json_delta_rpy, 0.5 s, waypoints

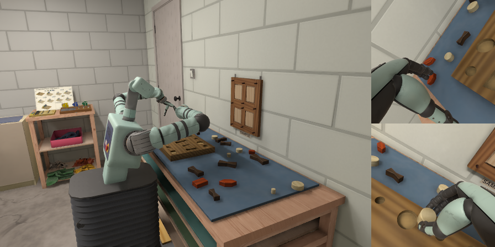R 533 135 93, 0 36 -93, 100 0 0, 21, tips 14 22 104, 18 55 105, 4 55 104. L 498 460 144, -1 -1 -100, -97 25 0, 81, tips 13 10 103, 18 -89 104, 3 -90 105. Base. Camera -104 -1256 568, 38 89 -27, 92 -40 -3

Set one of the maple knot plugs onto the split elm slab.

{"right": {"position": {"x": -0.4, "y": -0.5, "z": 0.4}, "grip": 0.07, "thumb": {"thumb_x": 2.0, "thumb_y": 15.0, "thumb_z": -4.1}, "index": {"index_x": -0.7, "index_y": -10.1, "index_z": -3.0}, "middle": {"middle_x": 0.2, "middle_y": -2.9, "middle_z": -0.9}}, "left": {"position": {"x": -0.4, "y": -0.5, "z": 0.5}, "rotation": {"roll": 0.1, "pitch": 0.0, "yaw": 0.0}}, "base": {"forward": -0.3, "left": 144.4, "turn_left": 0.0}}
